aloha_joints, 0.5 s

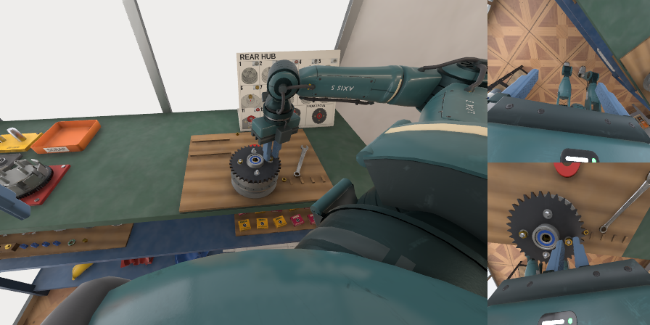R joints 97 83 -98 127 -89 89 -124, 338 -339 124, 0 0 -100, -21 -98 0, 18. L joints 106 48 -82 116 -71 103 -109, 377 177 261, 0 0 -100, 0 -100 0, 110. Torso joints 406. Base. Head -38 47. Camera 92 -49 484, 54 -42 -73, -61 -79 0
[1.850, 0.833, -1.429, 2.017, -1.244, 1.797, -1.905, 1.00, 1.699, 1.447, -1.704, 2.217, -1.561, 1.552, -2.165, 0.16, 0.406, 0.000, 0.000, 0.000, -0.662, 0.814]

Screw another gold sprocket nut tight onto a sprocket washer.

[1.844, 0.836, -1.433, 2.024, -1.251, 1.790, -1.904, 1.00, 1.662, 1.446, -1.709, 2.214, -1.587, 1.522, -2.815, 0.16, 0.410, 0.000, 0.000, 0.000, -0.659, 0.813]
